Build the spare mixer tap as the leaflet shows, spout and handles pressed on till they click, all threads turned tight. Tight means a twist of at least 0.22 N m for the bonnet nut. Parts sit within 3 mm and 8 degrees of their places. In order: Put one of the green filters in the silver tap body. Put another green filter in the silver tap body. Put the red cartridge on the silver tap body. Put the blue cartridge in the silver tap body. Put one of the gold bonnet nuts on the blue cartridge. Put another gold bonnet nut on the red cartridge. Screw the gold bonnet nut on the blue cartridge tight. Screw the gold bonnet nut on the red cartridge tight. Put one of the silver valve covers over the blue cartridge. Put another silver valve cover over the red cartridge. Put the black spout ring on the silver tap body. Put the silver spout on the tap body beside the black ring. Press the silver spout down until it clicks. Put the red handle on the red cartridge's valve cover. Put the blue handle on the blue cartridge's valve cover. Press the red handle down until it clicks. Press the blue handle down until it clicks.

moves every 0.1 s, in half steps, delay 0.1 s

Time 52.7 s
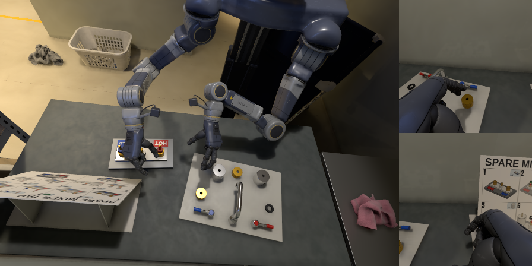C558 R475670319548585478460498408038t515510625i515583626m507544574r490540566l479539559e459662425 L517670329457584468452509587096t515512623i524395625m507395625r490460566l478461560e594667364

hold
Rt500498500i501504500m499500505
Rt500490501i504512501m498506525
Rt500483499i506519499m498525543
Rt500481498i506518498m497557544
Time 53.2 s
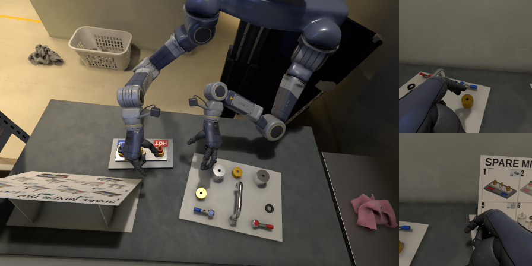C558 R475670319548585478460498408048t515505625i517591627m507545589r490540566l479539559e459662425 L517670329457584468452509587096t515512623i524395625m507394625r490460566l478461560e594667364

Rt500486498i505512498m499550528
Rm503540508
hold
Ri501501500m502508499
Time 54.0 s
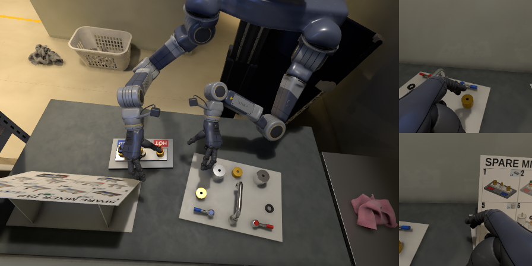C558 R475670319548585478460498408096t515488623i524606624m506606626r490540566l479539559e459662425 L517670329457584468452509587096t515512623i524395625m507394625r490460566l478461560e594667364

L499498506 B478471501
R494496513 B471462501
L490498512498500498500 B468458501
B469460501
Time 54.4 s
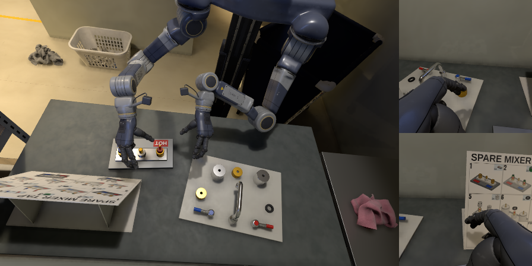C558 R466670332548585478460498408096t515488623i524606624m506606626r490540566l479539559e451663436 L507670343457584468452509587096t515512623i524395625m507394625r490460566l478461560e585667375

B474467501
B482478501
L513500492 B493491500
hold
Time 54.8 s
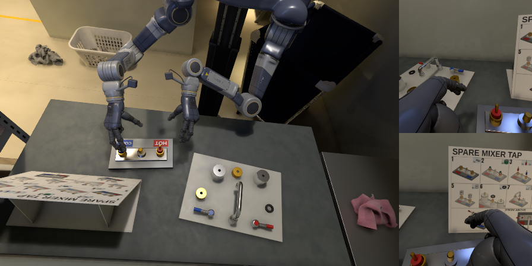C558 R455670345548585478461498408096t515488623i524606624m506606626r490540566l479539559e439662450 L496670356458584467452510587096t515512623i524395625m507394625r490460566l478461560e574668390

hold
hold
hold
hold
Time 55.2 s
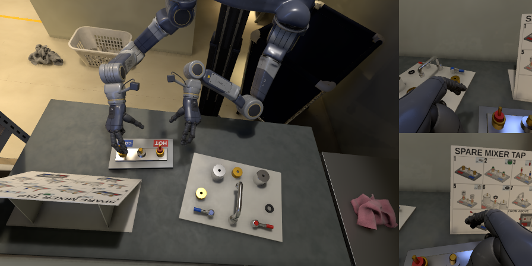C558 R456670343548585478461499408096t515488623i524606624m506606626r490540566l479539559e439662450 L498670354457584468452509587096t515512623i524395625m507394625r490460566l478461560e574668390

hold
hold
hold
hold
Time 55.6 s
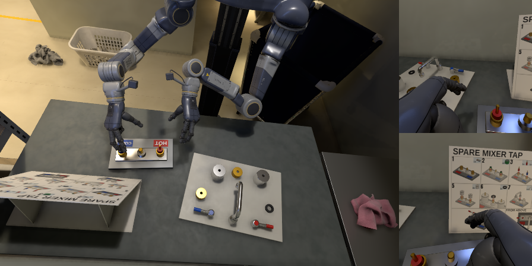C558 R455670344548585478461498408096t515488623i524606624m506606626r490540566l479539559e439662450 L497670355457584467452510587096t515512623i524395625m507394625r490460566l478461560e573667390

hold
hold
hold
hold
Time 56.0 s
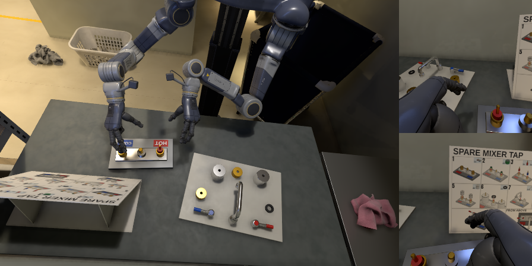C558 R455670344548585478461498408096t515488623i524606624m506606626r490540566l479539559e439662450 L497670355457584467452509587096t515512623i524395625m507394625r490460566l478461560e574667390

hold
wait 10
R521486490500502498500t500511502i500491501m500495500 L516502497498494502500t500495501i500506501m500506500
R543476478497504496500t500517502i500485501m500488500 L533506494496484503500t500488501i500513501m500512500
R565472464497506494500i500486501 L551510489497476505500m500512500
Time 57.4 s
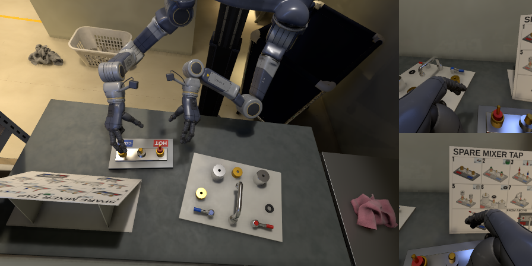C558 R457669343548585478460499408096t515489623i524604625m506605626r490540566l479539559e439662449 L498670355457584466450510586096t515511623i524396625m507395625r490460566l478461560e574668391

R577474456497508492500t500511500i500489500m500489500 L562512485495470507500t500487500m500512500
R585482450495508493500t500509500i500495500m500489500e513494445 L570514482493466507500t500488500i500507499m500512500
R589492450494508491500t500503500i500496500m500489500e519496446 L570516482493466505500t500497501i500499500m500501500
R589498450494508491500t500504500i500496500m500495500e525498445 L570516482495466505500t500493500i500504500m500503500r500500499l501500499
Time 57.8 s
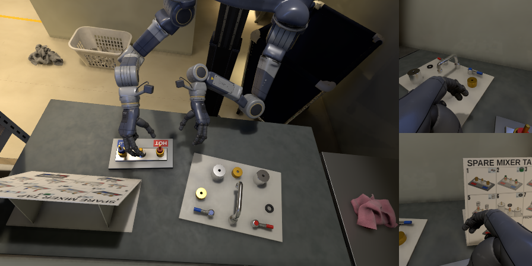C558 R473664333551581473455498411067t515507625i524587626m506590626r490540566l479539559e441661438 L511673351462581454433510573071t515496624i524409626m506410625r490460566l478461560e579672395

R589500450495508493500t500499500i500499500m500500499e530498442 L570516482495464507500t500496500m500503500r500500501l501500500e520522535
R589498452495508493500t500505500i500498500m500499500r500500499l500501499e536498441 L570516482493464507500t500497500i500503500e513528549
R589500452494510491500t500500499i500498500m500498500r501500500l500500501e539498442 L570516483493466507500t500498500i500504500m500505500r500500501e514522542
R585514452496510491500t500501500i500499500m500498500r500500499l500500501 L570516483493466507500
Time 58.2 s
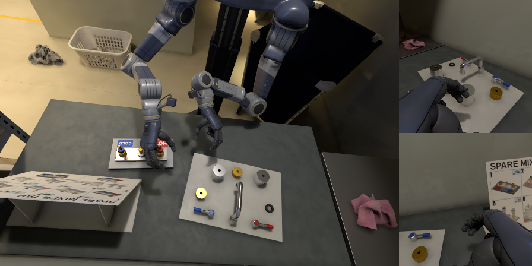C558 R492664321555577467450498413061t515509625i524585626m506585625r490540566l479539559e447660426 L526676346472577442415509552062t515490625i524413626m506415625r490460566l479461560e584677402

R581530453494508491500t500506499i500495499m500495499r500500498l500500499 L570516482493464505500i500504500
R568556461495508493500t499500500i500499500m500499500r499500500l500501500 L569518480493464505500t500497500i500500499m500502500r500500499
R554574470495508493500t500499500r500500501l501500500 L569516480493466507500t500493499i500502499m500504499r500500498l500500498e506508523
R543582478495508493500t500497500l500500501 L568516482495466507500t500501500i500501500m500499500r499500500l499500500e504508522
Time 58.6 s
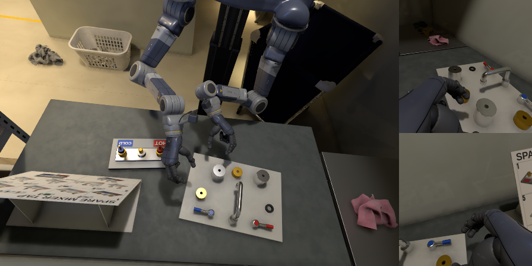C558 R510671311557572461444499417052t515514624i524581625m506581625r490540565l479539559e458662417 L542680341485572433404506528057t515489625i524417626m506417625r490460566l479461560e588680407

R534580484497506492500 L566516482495466507500t500502500m500498500r500500501l499500500
R522566488e525512502 L563520479493466505500r500500501l500500501
R513546492e514504498 L555526478495470505500
R508522497498502500500e508502499 L537532481496482503500
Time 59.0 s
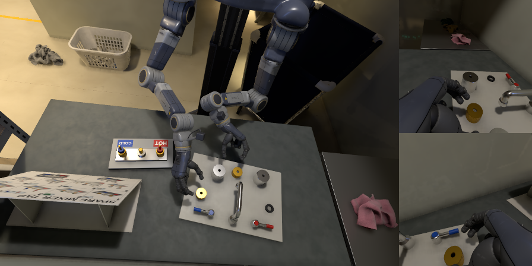C558 R517688306559568457441500419056t515511624i524583626m506582625r490540566l479539560e465667418 L557684336500569428400501502056t515488624i524417626m506417625r490460566l478461559e589681411

R502506502 L518534487
L507522495
hold
hold
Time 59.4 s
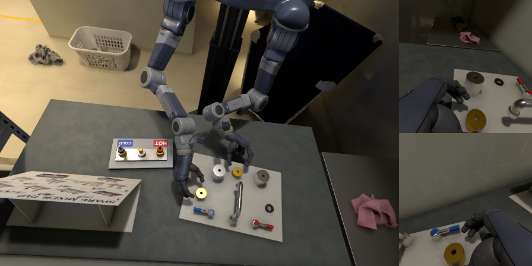C558 R518691305559568456441499420056t515511624i524583626m506582625r490540566l478539560e466667418 L563691332505568427400500494057t515489624i524417626m506417625r490460566l479461560e590681413

hold
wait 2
R498498502 L496498503
hold
R498498502
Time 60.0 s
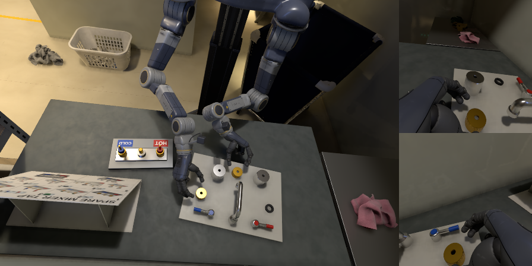C558 R518691305559568456441500420056t515511624i524583626m506582625r490540566l478539560e466667418 L562690332504568427400500494057t515489624i524417626m506417625r490460566l479461560e590681412

hold
hold
R511510496 L505510491
R521522490502500500500 L506522479500498502500
R522526488 L506528475
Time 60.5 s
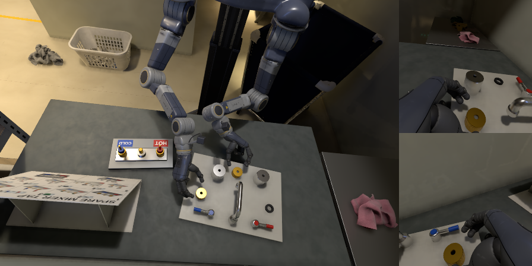C558 R519691305559568456441500420056t515511624i524583626m506582625r490540566l478539560e467667417 L562691331505568427400500494057t515489624i524417626m506417625r490460566l479461560e590681412

R520526488 L504528479502500500500
R515524493 L503524485
R510520498 L503520491
L502512498
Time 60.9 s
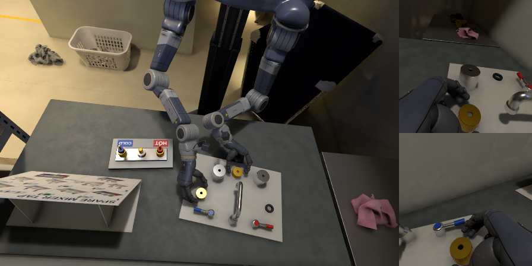C558 R523698302559569457441500420056t515511624i524583626m506582625r490540566l478539560e471667415 L563698326505569428400500493057t515489624i524417626m506417625r490460566l479461560e590681411

R500502502
hold
Lm499500500
Rt500505500i500496500m500496500 Lt500496500i500504500m499504500
Ri500495500m500495500 Lt500495500i500505500m499505500
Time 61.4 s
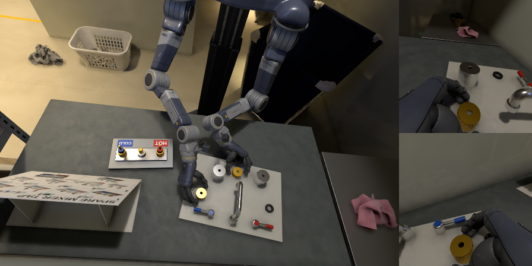C558 R523699302559568457441500420056t515511624i524583626m506582625r490540566l478539560e471667415 L563699326505569427400500493057t515489624i524417626m507417625r490460566l479461560e590681411

Rt500505500 Lt500495500i500505500
Rt500504500i500495500m500495500 Lt500496500i500505500m500505500
Rt500504500i500495500m500495500 Lt500496500i500505500
Rt500504500i500495500m500495500 Lt500496500i500505500m500505500
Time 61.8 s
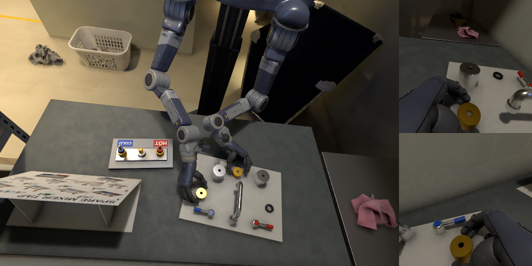C558 R523699302559568457441500420047t515516624i524578626m507579625r490540566l478539560e471667415 L564699326505569427400500493048t515484625i524423626m507419625r490460566l479461560e590681411

Rt500504500i500494500m500495500 Lt500496500i500506500m499505500
Rt500504500i500494500m499495500 Lt500496500i500506500m499505500
Rt500499500i500499500m499494500 Lt500501500i500501500m499505500
Rm499494500 Lm499506500
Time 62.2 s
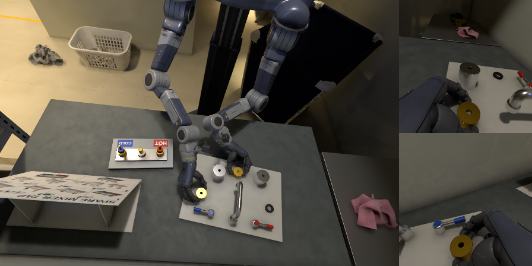C558 R523699302559568457441500420039t515520624i524572626m507575626r490540566l478539560e471667415 L564699326505569427400500493041t515481625i524429626m507421626r490460566l479461560e590681411

hold
Rm500493500 Lm499506500
Rt500504500i500497500m500497499
Rt501511499i499494499m500494498r500500498l500500498 Lm499507500
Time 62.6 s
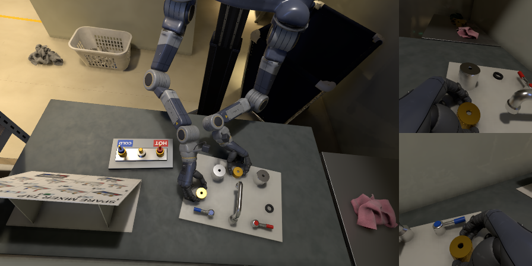C558 R523699302559568457441500420039t515518624i524572626m507572626r490540566l478539560e471667415 L564699326505569427400501493042t515482625i524428626m507422626r490460566l479461560e590681411

Rt501518497i499491498m499492497r500500497l501500497 Lm499507499
Rt501516497i499493498m499492497
Rt501516496i499492498m499492497r500500497l501501497 Lm499508499
Rt501517496i499491498m499491497r500500497
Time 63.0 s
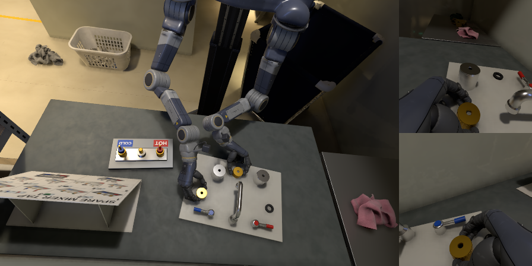C558 R523699302559568457441500420035t515520624i523571625m507571626r490540563l479539557e471667415 L564699326505569427400501493041t515482625i524428626m507425626r490460566l479461560e590681411

Rl500500498
Rr500500497l500500498 Lm499507499
hold
Rr500501497l500501498 Lm500505499
Lt500492499i500504499m499505498r500500499l500500499
Lt501485497i499507498m499508497r500500497l501500497
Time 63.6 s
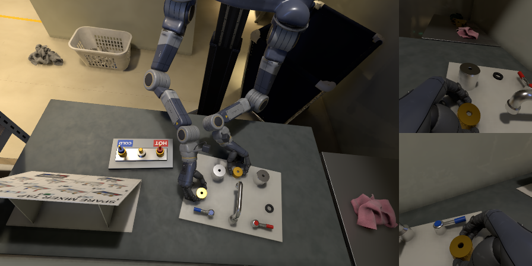C558 R523699302559568457441500420035t515521624i523571625m506571625r490540558l479540553e471667415 L564699326505569427400501493040t515483625i524428626m507428626r490460566l479461560e590681411

R500496502r499501498l500501498 L498498500t501481496i499509498m499510496
R498476502 L498480502r500500497
R494448503 L496456503m499511497r500500497l501500497
R483422507498496498500t501514497i499492498m500492497r500502499e468482491 L494436503498502500500t501489498i499506499m500508498
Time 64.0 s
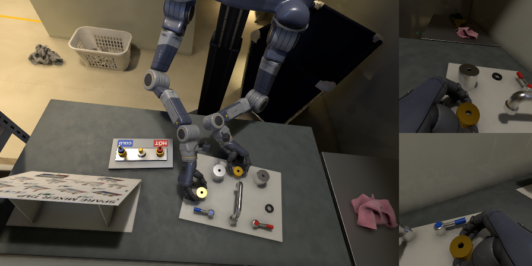C558 R523696302559569457440501420035t515520624i523571625m506571625r490541556l478542551e471667415 L563696325505569428400500494035t515480624i524430625m506429625r490460563l479461557e590681410

R470410515500492500500t501513498i500493499m500493498e457476496 L491424506498506500500t501488498r500500497
R459406519500492500500t501515497i500492498e453476498 L479414510500514500500t501486497i499507498m500509497r500500497l500500498
R453406521500490500500t502517496i499491498m500492497e452476502 L468410514500524500500t502483497i499508498l500500498
R440418527500490500500e449478511 L458414518500528500500m499510497r500499497
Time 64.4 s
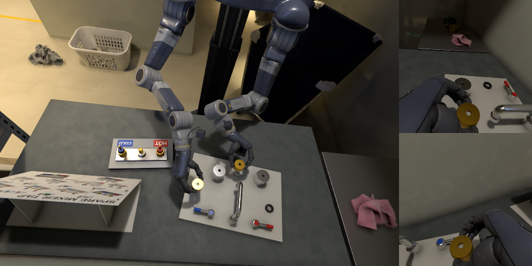C558 R516677305561568460444500417035t514520624i524570625m506571625r490543556l478542551e463663414 L560679327499569427400500502035t515480624i523431625m507429625r490460559l479461554e588679407

R428430531500490500500i499492498e445480522 L447422522500528500500l500499498
R417450537500490500500m500492498e447488534 L432440526498528500500e462490491
R410468540500490500500e449494546 L420460528498528500500e447496511
R404486541500490500500e455500553 L412478532500528500500t501482496r499499499l500499499e452496515
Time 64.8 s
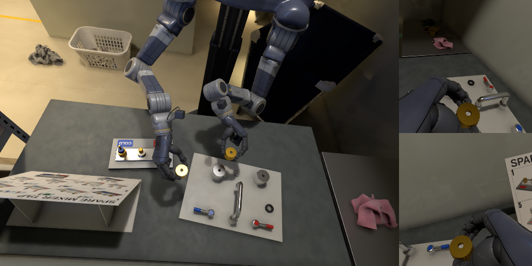C558 R499664312564568464451500413035t515520624i524570625m506571625r490543556l478542551e451659419 L546664331483569429403500523035t515480624i523431625m506430625r491459557l479460552e583677403

R402496542500490500500e463502553 L410492532500528500500
R404498543500490500500e469502552 L410498532500528500500
R406498543500490500500e472498550 L410500532500528500500r500498499l500499500
R406498541500490500500e475496543 L410500532498528500500
